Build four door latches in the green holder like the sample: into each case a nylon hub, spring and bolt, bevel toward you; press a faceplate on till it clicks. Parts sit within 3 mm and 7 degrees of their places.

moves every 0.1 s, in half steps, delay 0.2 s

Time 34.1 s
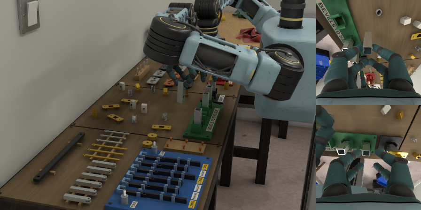C522 R541617608509600499511500599027t519478631i519522631m481521631r481479630e574561674 L527616586508597522409498541013t519513631i519484631m481495627r481507628e508563499

R377508578502446507500e476520495 L550500443497478498500
R377514578502444507500e470518490 L534508461497486498500
R377518578501444508500e465520487 L520510477498492499500
R374522578500446507500e460520483 L510510490
R374526578500446507500e457520478
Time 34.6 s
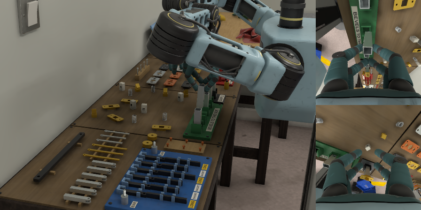C522 R515618624506600501472501596027t519479631i519522631m481521631r481478631e569565673 L537616574505597522403499526013t519513631i519484631m481495627r481507628e510560490

R375530577500446507500 L504502498
R375534577500446507500
R379536572500448507500
R392538564500454507500
R412538552500462507500
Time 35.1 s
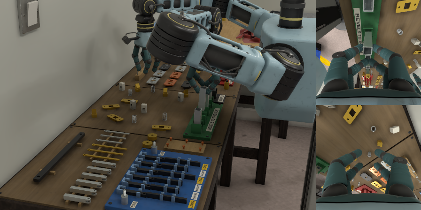C522 R488624641503600500438502578027t519479631i519522631m481521631r481478631e558570667 L538617574505597522403499525013t519513631i519484631m481495627r481507628e510561490

R437534538501472506500
R459528525501480506500
R478522513
R488514506
R496508502
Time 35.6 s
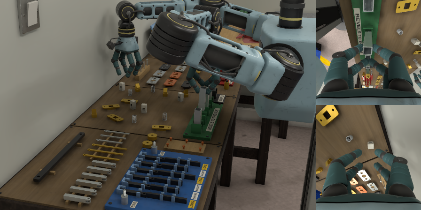C522 R474630649501600499424501565027t519479631i519522631m481521631r481478631e551574660 L537617574505597522403500525013t519513631i519484631m481495627r481507628e510561490

hold
hold
hold
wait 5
R501512498500498500500 L502508501500500497500
R503526500500496500500 L499518502499502494500
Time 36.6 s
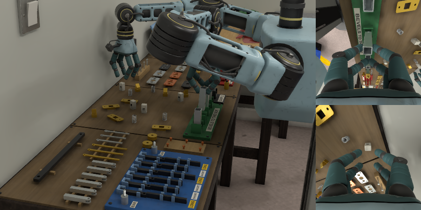C522 R473632649500600500423500564027t519479631i519522631m481521631r481478631e550576659 L538617574505597522403500525013t519513631i519484631m481495627r481507628e510561490

R503534500 L499522502
R504534498t500505500i500494500m500495500r500506500 L500520500
R502528497t500510500r500510500 L503520500
R504520498t500507500m500495500r500505500 L504524498500500500500
R503512500t500504500i500494500m500495500r500505500 L502526497
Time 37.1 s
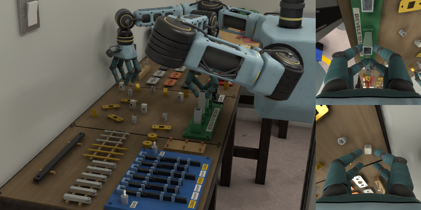C522 R473638649500600500422500562022t519481631i519519631m481520631r481481631e550578659 L537621574508597521404502526013t519513631i519484631m481495627r481507628e509563490

Rt500499500i500499500m500495500r500503500 L501526498
Rt500502499i500495498m500497499r500504499 L500522500
Rt500507497i500489495m500491496r500510496 L503520500
Rt500512495i500483493m500486493r500515493 L501514498
Rt500512495i500483493m500486493r500515493 L501510498
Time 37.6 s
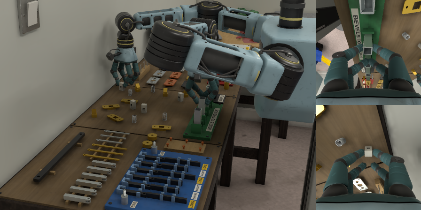C522 R473640649500600500422500562013t519486631i519515631m481512630r481489630e550579660 L537626574508597521404502526013t519513631i519484631m481495627r481507628e508565491

Rt500512496i500483493r500510495 L501506498
Rm500492496
hold
hold
hold
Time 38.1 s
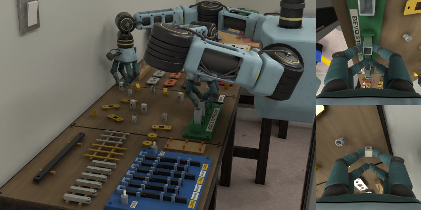C522 R473640649500600500422500562012t519487630i519515631m481507628r481495628e550579660 L537628574508597521404502526013t519513631i519484631m481495627r481507628e508566491

hold
R501484498 Lt500494498i500511496m500504498r500496498
R506470495500502500500 Lt500501500i500501500m500501500r500501500
R528458476500512500500 Lt500502500i500498500m500498500r500502500
R556456455500524500500 L503496500t500504500i500496500m500496500r500504500
R584456430500536500500e548462543 L503484500t500507500i500493500m500490501r500508501
R600456415500544500500 L501466498m500489502r500510502
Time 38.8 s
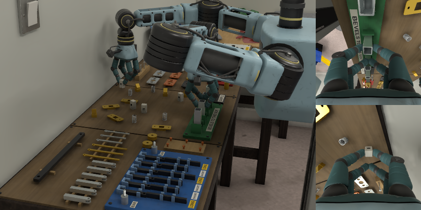C522 R476635647500600500424500565012t519487630i519515631m481507628r481495628e552576662 L537628574508597521404503526017t519515631i519482632m481494628r481509628e508566491

R612458406498548499500 L496444495500504500500t500504500i500498500m500489503r500509503
R616460402500550497500 L486430492500510500500m500492503r500507502
R617462400500550497500 L455436494502526501500
R615464399500552497500 L421454499502542501500m500497501
R615466399497552498500e519466502 L398480516502548501500
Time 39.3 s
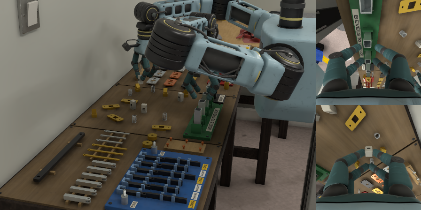C522 R497626629499600501449499586012t519487630i519515631m481507628r481495628e563569670 L536618574509597521405502530028t519522631i519477631m481481630r481519630e509563488

R612468399497552498500e511466496 L389498535500548503500
R615470399497552498500e504464488 L391512553500542503500m500499500
R615472399500552497500e494460478 L395520564502538504500r500501501
R615474399500552497500 L399528572502534504500
R611478401500552497500 L403532577502530504500
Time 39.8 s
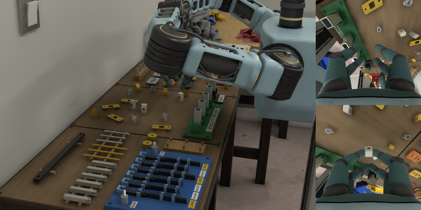C522 R520620608499600500485499599012t519487630i519515631m481507628r481495628e565561669 L514615580515597518419502559028t519522631i519478631m481479631r481521631e507569495

R600486410497546498500 L406536580502528504500
R585494423497540498500 L410542580502524504500
R565502443498530496500 L425546571501520506500
R547506460500520497500 L440546560501516506500
R528508476498512499500 L462540541502510504500
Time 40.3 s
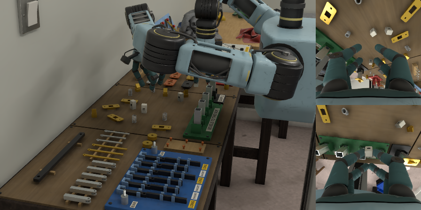C522 R539616591499600501516500599012t519487630i519515631m481507628r481495628e562554663 L496621594519597515433502574028t519522631i519478631m481479631r481522631e506574513

R515508486 L476534525502506504500
L489526512
L495518506
hold
hold
